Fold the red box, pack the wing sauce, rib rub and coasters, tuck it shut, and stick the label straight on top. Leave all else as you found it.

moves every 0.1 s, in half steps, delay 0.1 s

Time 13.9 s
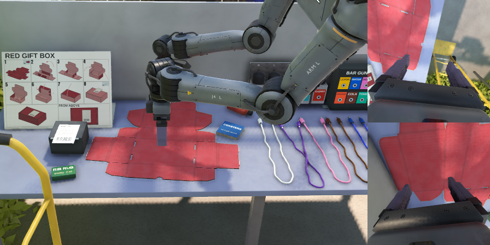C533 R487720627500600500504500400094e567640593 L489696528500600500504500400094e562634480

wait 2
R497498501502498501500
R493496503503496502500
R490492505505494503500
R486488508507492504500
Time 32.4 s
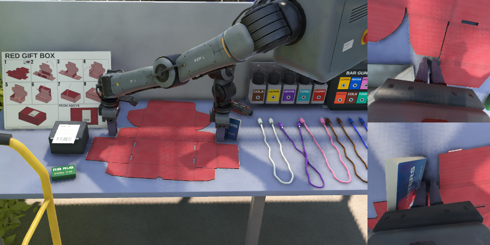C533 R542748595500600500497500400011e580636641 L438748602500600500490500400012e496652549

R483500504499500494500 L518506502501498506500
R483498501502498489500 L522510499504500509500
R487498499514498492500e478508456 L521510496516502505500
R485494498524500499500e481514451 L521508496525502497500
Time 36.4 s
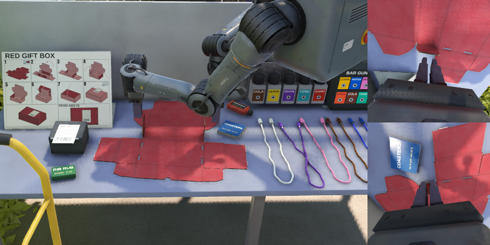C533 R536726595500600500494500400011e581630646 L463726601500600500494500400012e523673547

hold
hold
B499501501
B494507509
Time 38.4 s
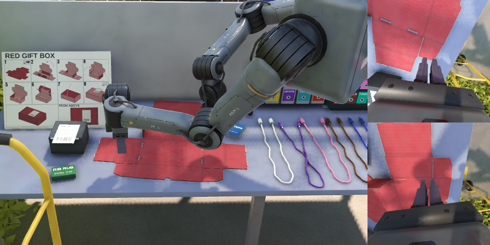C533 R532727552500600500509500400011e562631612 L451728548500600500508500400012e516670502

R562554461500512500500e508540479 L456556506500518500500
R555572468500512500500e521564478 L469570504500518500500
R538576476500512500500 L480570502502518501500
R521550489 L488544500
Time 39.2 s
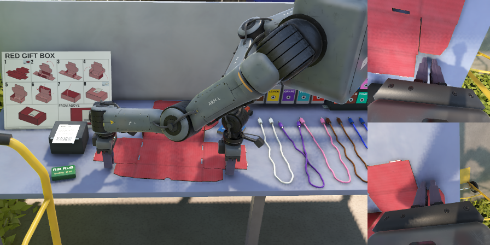C533 R546744543500600500498500400011e566644606 L441744549500600500491500400012e504662497

R497514501 L500516500
R494526501 L499528502500502500500
R493518500 L506520501
R488504500 L511506502
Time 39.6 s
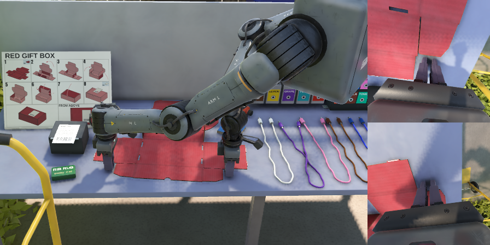C533 R545748543500600500498500400011e566645605 L442748549500600500490500400012e503662498

R483498501499500494500 L514506499501500506500
R486496501502500489500 L519510500504500509500
R486496501516500493500 L522510499516500505500
R486494501527502498500 L522508499525502497500
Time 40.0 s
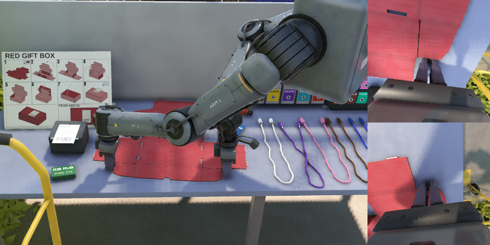C533 R544748543506600502498502400011e564645600 L442748549494600503491502400012e508667492

R487492499521508504500 L521508496520496494500
R486492501507514507500 L521506496507488493500
R483484504496512510500 L522494499494490491500
R478472505488506512500 L522478502485496491500
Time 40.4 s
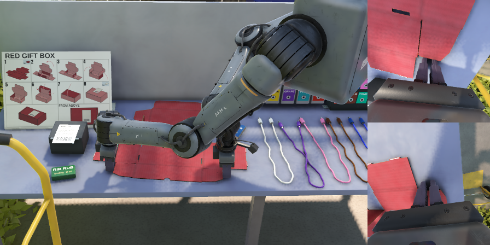C533 R544746542509599512492513401011e563645595 L443747548493599514497514401012e510670490

R470464507484498514500e502472558 L528468501480504490500
R463460507483494516500 L537466501480508487500
R455460505488496512500 L547466501486506489500
R447464505 L557468500495504492500
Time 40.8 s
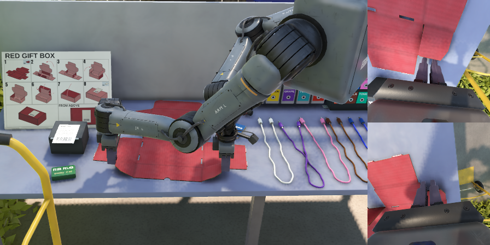C533 R541738543503600501494501400011e563639605 L446737549497600501495501400012e511669496

R443472505500500504500 L561476496
R442478502 L558482493e574534529
R439494504 L560496495e580534519
R441512504 L563514494
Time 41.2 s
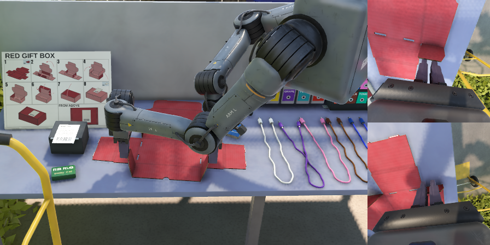C533 R528732544501600500494500400011e560635602 L459732548499600501494501400012e527676501

R447528502 L555530494
R455538501 L545538495
R467542501 L533542497
R478542501 L522542499
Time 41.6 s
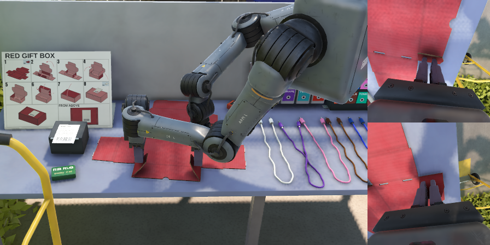C533 R517739544501600500494500400011e559638594 L470739547500600500494500400012e534681496

R487532502 L510532499
R494522501 L506522499
R499516502 L504516500
R500512500 L503510499
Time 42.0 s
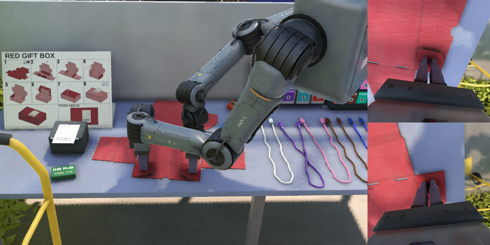C533 R514745545500600500494500400011e559640591 L472745547500600500494500400012e532681492

R506506499 L507510500
R513506498 L514510499
R523506498 L524510499
R533500497e502498515 L529504499
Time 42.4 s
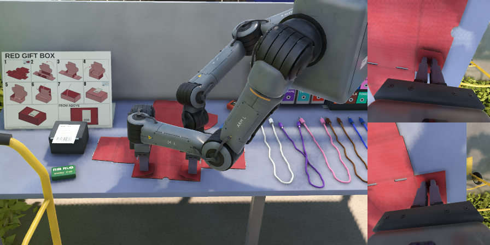C533 R515746545499600500494500400011e560641592 L473745547500600500494500400012e534682491

R537472497e498484529 L509474501
R540440496 L476442501
R552436499 L440436505
R567450499 L427450504
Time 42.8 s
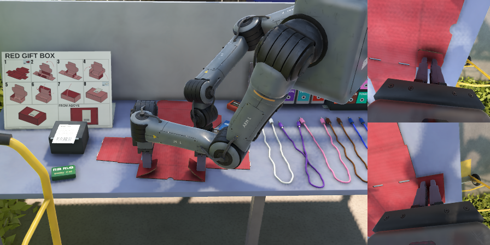C533 R524737544500600500494500400011e560637601 L472738547500600501494501400012e535680499

R559450496 L443450500
R536446499 L467444501
R516466501 L486462503
R504490500
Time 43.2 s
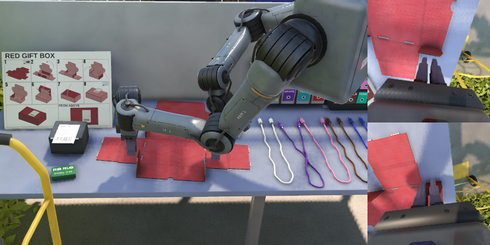C533 R534726544500600500494500400011e561634607 L461726548500600501494501400012e531676507

hold
hold
hold
hold
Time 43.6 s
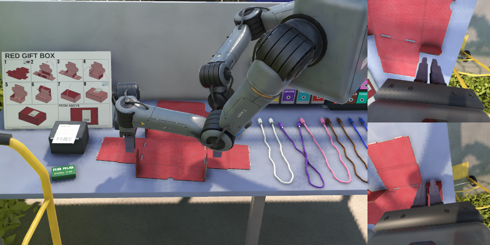C533 R534726543500600500494500400011e561634607 L461726548500600500494500400012e531676507

hold
R476492528501500503540e489460514 L503488499500500500540
R450486558501500503540e489444526 L504478500500500500540
R438492577501500503540e502462534 L507476504500500500540
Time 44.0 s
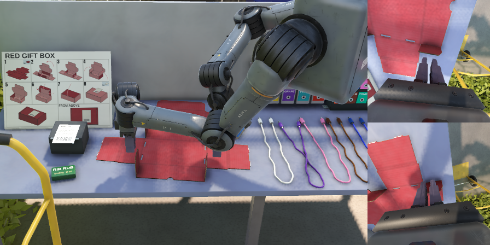C533 R531725547499600500494500400011e560628610 L462724547500600500494500400012e532676509

R439508575500500504540 L514482499500500500540e524504510
R442520572500500504540 L522498495498500499540e527510498
R441526569501502503540e510510514 L522510495498502499540e521510489
R443536566501502503540 L513516498500502500540
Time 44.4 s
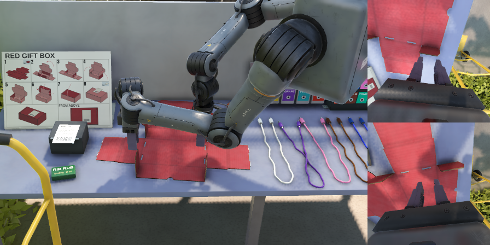C533 R518727564497600500494500400043e562627615 L465722547500600500494500400045e537677509

R453542558500500504540 L507522500500500500538
R473528533 L503516499
R491510511
R497500501
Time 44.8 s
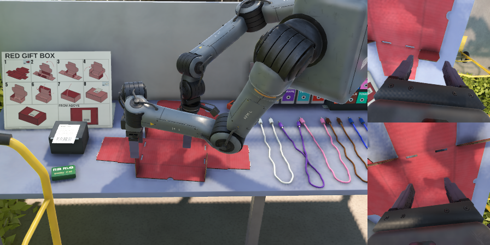C533 R509734574495600500493500400089e563630615 L466725547500600500493500400089e537678507

hold
hold
hold
R501522498 L500526500
R501544498 L500550500
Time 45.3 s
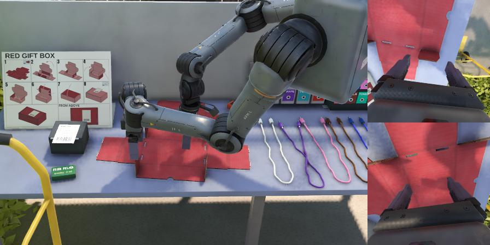C533 R509734574495600500493500400090e563631614 L466726547500600500493500400090e537679505

R502550497 L500560496
R498546499 L500554500
R499548502 L500532504
R500546500 L500510507
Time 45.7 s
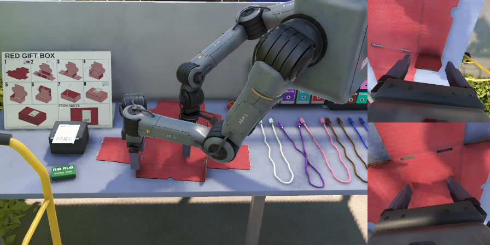C533 R509745574495600500493500400090e564637609 L466738547500600499493499400090e532680497

R502528501 L502500513
L502500515
L502498515
R503528499501500503500 L502492515
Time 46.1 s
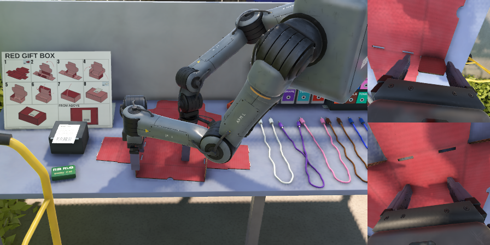C533 R509747574496600500493500400090e563637608 L467739550500600499493499400090e531679498

R503528499 L503484518
L502478523
L503472530
L505468538
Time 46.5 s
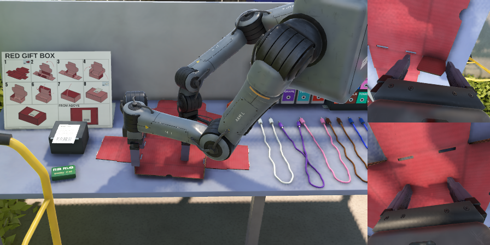C533 R508747574496600500491500400090e563638608 L466735553500600499493499400091e531678501

L507470549
L508476559
L510486565
L511496563
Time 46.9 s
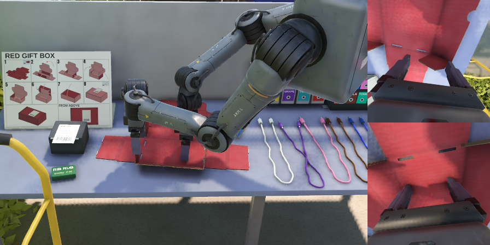C533 R508747574496600500491500400090e563638608 L467728563500600498493498400091e528675508

L511506558
L510514548
L507518537
L507518528e480486506
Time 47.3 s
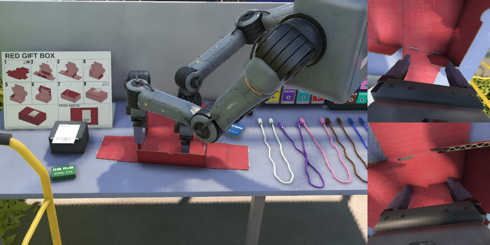C533 R508747574496600500491500400090e563638608 L468729575500600499493499400090e524671512

L510518514e488494500
L512516503
L512516496
hold
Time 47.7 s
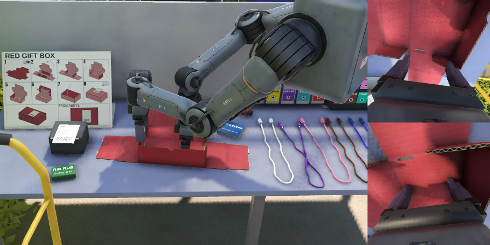C533 R508747574496600500491500400090e563638608 L468730579499600499493499400090e522669512

hold
R504488500501498506460e502486520
R502450501502502508460e504462543
R499418497502502513460
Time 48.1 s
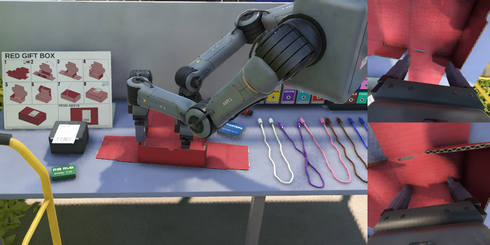C533 R509744574495600501491500400090e563634612 L469730578499600498493498400090e522670513

R501412487499500516500
R507426466501500517500
R506446448503500518460
R506468429502500520461e490492486 L508514498
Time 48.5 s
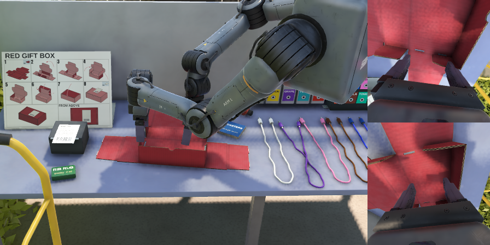C533 R509727569482598502490500400056e564627619 L469730578499600498493498400090e522669512

R505488423502500520500e485504472
R504524437501500514500e489522465
R503560462
R503580483
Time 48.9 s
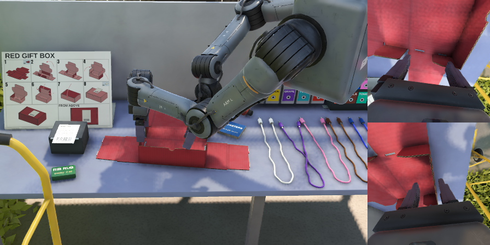C533 R509728555470595503490500400034e562632612 L469730578499600498493498400090e522669512

R503582495
R503552499
hold
R503502502
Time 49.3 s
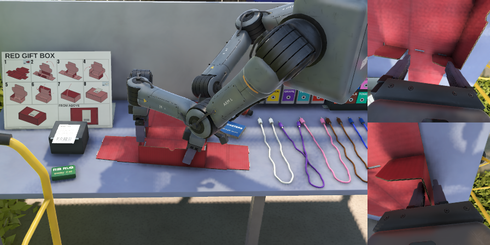C533 R509741554470595503490500400024e564638608 L469730578499600498493498400090e522669512

hold
hold
hold
R506502499
hold
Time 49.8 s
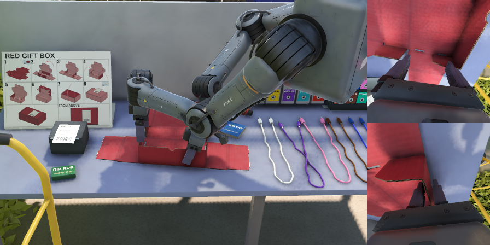C533 R509741554470595503490500400024e564638609 L469730578499600498493498400090e522669512

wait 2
R503502499500500500476 L506514501
hold
L503512502506502499500
L502512504
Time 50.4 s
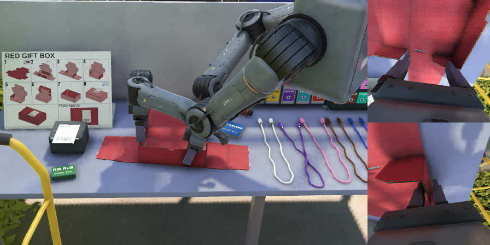C533 R509741554470595503490500400024e564638609 L469730578499600498493498400090e522669513

R503500499 L501512506506502499500
L501512506
L501512506506502499500
R503502502502500501500 L503508507506504499500
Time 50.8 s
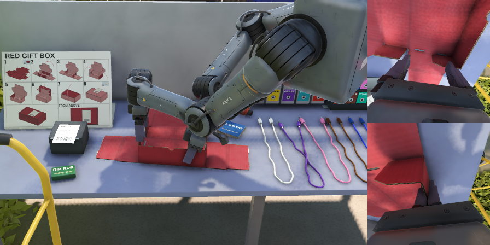C533 R509741554470595502490499400007e564638609 L468730579499600498492498400090e521668513

R503506502 L503490511
R503510502e495498492 L501470522
R502512504 L503466549
L508476575
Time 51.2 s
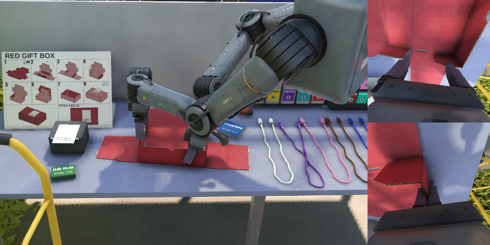C533 R509742553469595503490500400007e563638608 L468726582500600499491499400090e521666517

L511490589
L509502588
L507526568
L505546545
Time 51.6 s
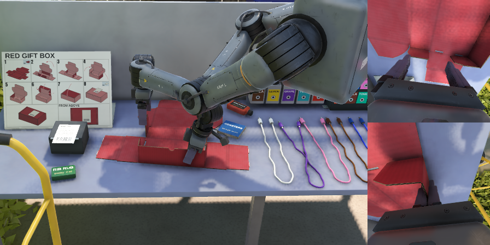C533 R509742553469595503490500400007e563638608 L470725601500600500491500400090e515652529

L502546520
L500536507
L499534502
L498532503502500501500e516484524
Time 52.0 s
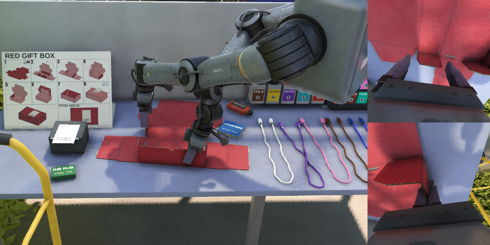C533 R509742553469595503490500400007e563638608 L470735605500600500491500400090e514643536

L500524500e521500515
L505514496e511504509
L503504499e502502504
Le499502502
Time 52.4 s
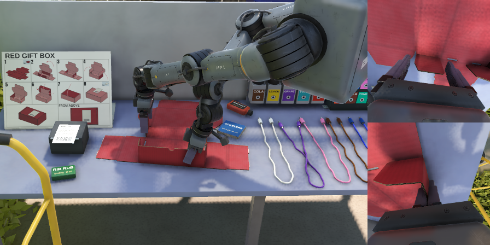C533 R509742553469595503490500400007e563638608 L470739604500600500491500400090e517642538

hold
hold
hold
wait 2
L503500502e503506502
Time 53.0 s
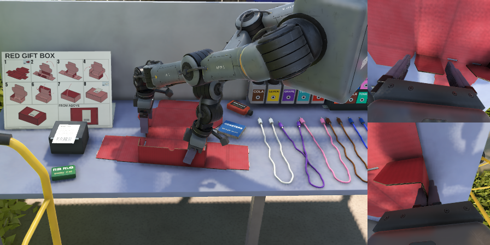C533 R509742553469595503490500400007e563637608 L470739604500600500491500400090e517642538

Le503506502
hold
hold
hold
Re517528506
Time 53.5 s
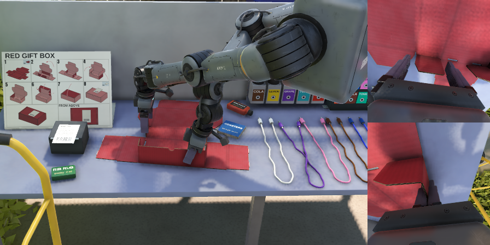C533 R509742553469595503490500400007e563638608 L471739605500600500491500400090e517643538

Re533552511
Re540558511 Le497492505
Re542556505
Re542556500
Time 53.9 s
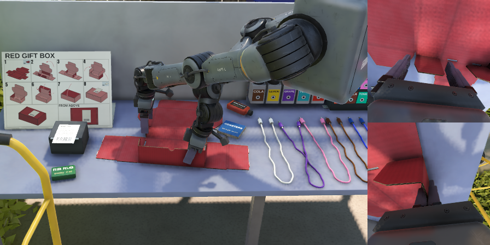C533 R509742553469595503491500400007e571648610 L471739605500600501491501400090e518644538

Re543554498
Re538548495
Le495486509
hold
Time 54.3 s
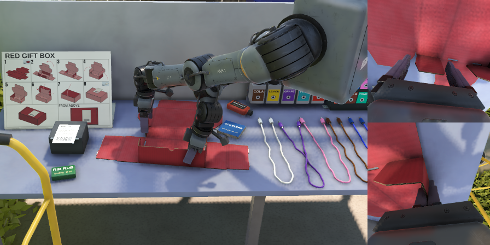C533 R509742553469595503491500400007e577657610 L471739604500600500491500400090e518644538

hold
hold
hold
L498502492
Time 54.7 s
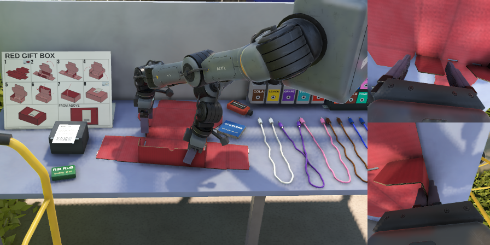C533 R509742553469595503491500400007e577656609 L471739605500600500491500400090e518643538

L496502479
L500500474
L498494480
L497488482
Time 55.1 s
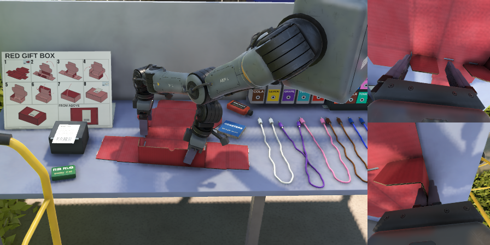C533 R509742553469595502492500400007e577656609 L470738601500600501491501400090e522656531

L499482478498500499500
L499476471
L497474463
L497476451
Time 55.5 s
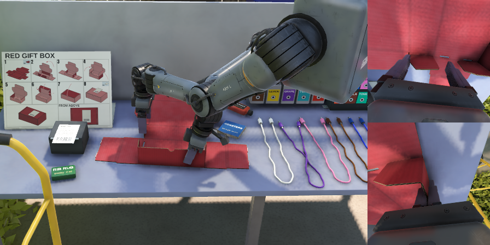C533 R509742553469595501494499400007e577656610 L469732596500600501490501400091e524663524

L496480441
L498490435
L499500436
L502512440
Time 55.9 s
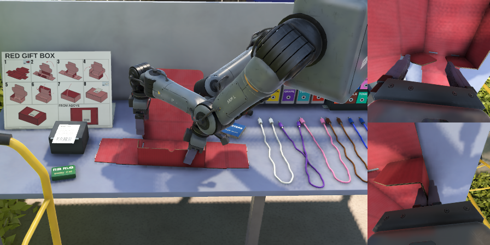C533 R509742553469595501494499400007e577656610 L468728584499600503490502400090e529671514

L504522448
L507532455
L511538462492500498500
L513536475
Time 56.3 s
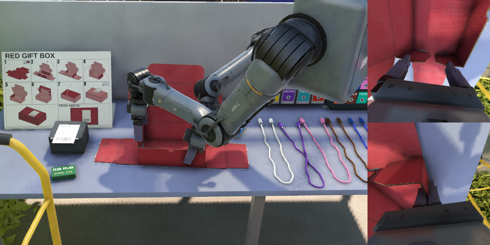C533 R509742553469595502492500400007e577656610 L468729575499600504490503401090e532676509

hold
hold
hold
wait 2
Le487498499
